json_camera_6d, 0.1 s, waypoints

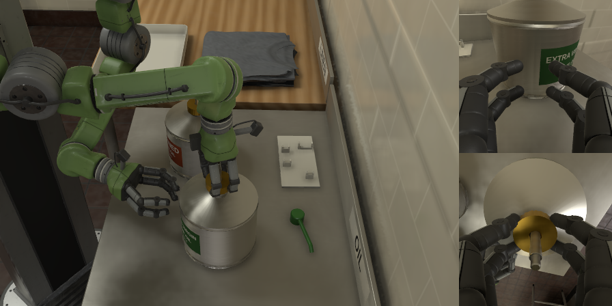R -23 57 1020, 1 73 68, 30 65 -70, 33, tips 19 -25 145, 18 25 145, -18 25 145, -18 -26 145. L -141 106 1133, 91 39 -15, -38 63 -68, 30, tips 19 23 147, 18 -23 147, -18 -23 146, -18 23 146. Base. Camera 938, 0 -73 -68
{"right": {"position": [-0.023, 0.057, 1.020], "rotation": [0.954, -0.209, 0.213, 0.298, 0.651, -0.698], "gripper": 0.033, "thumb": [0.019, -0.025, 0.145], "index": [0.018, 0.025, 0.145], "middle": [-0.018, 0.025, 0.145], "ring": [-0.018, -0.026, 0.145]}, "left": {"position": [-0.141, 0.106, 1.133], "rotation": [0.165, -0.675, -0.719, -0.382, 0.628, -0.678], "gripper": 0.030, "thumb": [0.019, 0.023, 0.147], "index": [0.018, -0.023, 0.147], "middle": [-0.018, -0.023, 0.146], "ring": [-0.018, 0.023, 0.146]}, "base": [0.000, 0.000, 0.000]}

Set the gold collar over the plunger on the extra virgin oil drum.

{"right": {"position": [-0.023, 0.057, 1.020], "rotation": [0.995, 0.066, -0.074, -0.099, 0.679, -0.727], "gripper": 0.019, "thumb": [0.018, -0.007, 0.139], "index": [0.020, -0.003, 0.135], "middle": [-0.016, -0.003, 0.135], "ring": [-0.016, 0.003, 0.134]}, "left": {"position": [-0.141, 0.107, 1.133], "rotation": [0.166, -0.676, -0.718, -0.373, 0.632, -0.680], "gripper": 0.030, "thumb": [0.019, 0.022, 0.147], "index": [0.018, -0.022, 0.147], "middle": [-0.018, -0.022, 0.147], "ring": [-0.018, 0.023, 0.146]}, "base": [0.000, 0.001, 0.000]}
